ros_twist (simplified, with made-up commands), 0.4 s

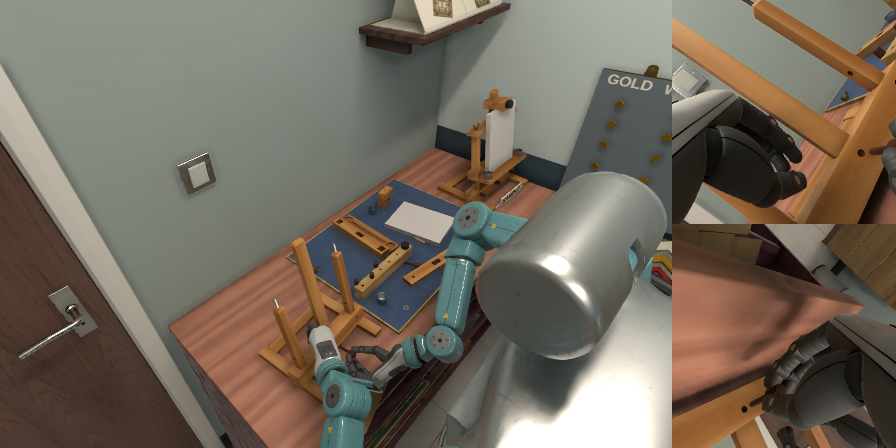R 435 -1 852, 98 10 -18, -18 85 -49, 4, tips 15 37 124, 24 55 125, 7 57 125. L 502 58 890, 57 -12 -81, -71 42 -57, 8, tips 15 -36 124, 23 -58 125, 6 -58 125. Base. Camera 67 376 1696, 56 -53 -64, -72 -69 -6

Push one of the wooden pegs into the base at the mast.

right_twist: {linear: {x: 0.000, y: 0.001, z: -0.002}, angular: {x: 0.00, y: -0.01, z: 0.00}}
right_gripper: {position: 0.000}
right_thumb: {thumb_x: 0.000, thumb_y: 0.000, thumb_z: 0.000}
right_index: {index_x: 0.000, index_y: 0.000, index_z: 0.000}
right_middle: {middle_x: 0.000, middle_y: 0.000, middle_z: 0.000}
left_twist: {linear: {x: 0.004, y: 0.000, z: -0.008}, angular: {x: -0.02, y: -0.01, z: 0.00}}
left_gripper: {position: 0.008}
left_thumb: {thumb_x: 0.000, thumb_y: 0.000, thumb_z: 0.000}
left_index: {index_x: 0.000, index_y: 0.000, index_z: 0.000}
left_middle: {middle_x: 0.000, middle_y: 0.000, middle_z: 0.000}
cmd_vel: {linear: {x: 0.000, y: 0.000}, angular: {z: 0.000}}
